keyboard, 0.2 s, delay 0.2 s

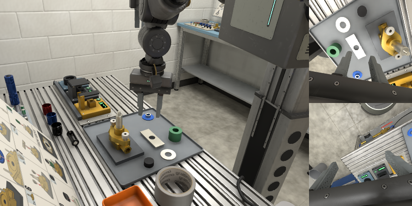R -48 196 1011, 0 100 0, 29 0 -96, 110. L 6 349 588, -1 100 0, -99 0 12, 40. Base. Camera 1325, 3 48 88, 100 -6 0

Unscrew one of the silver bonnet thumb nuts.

L> a7 r11 s7 e21 x3
